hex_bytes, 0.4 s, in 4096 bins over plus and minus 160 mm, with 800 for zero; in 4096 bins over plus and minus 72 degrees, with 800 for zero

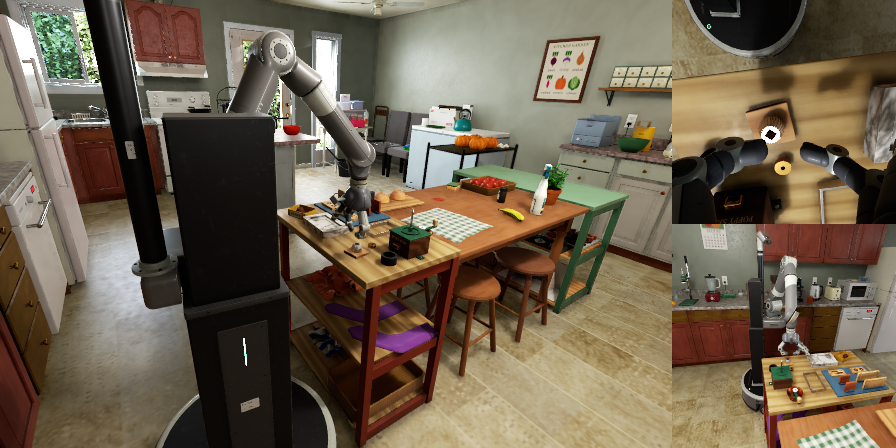R 81 487 1097, -2 100 3, -39 -4 92, 33, tips 0 -29 158, 30 124 157, 0 27 160, -30 125 156. Base. Camera 1362, 1 38 92, 100 -3 0

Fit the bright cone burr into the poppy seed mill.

7DE76187E80A7FE800C80800800800800800800800800800800800800800800800
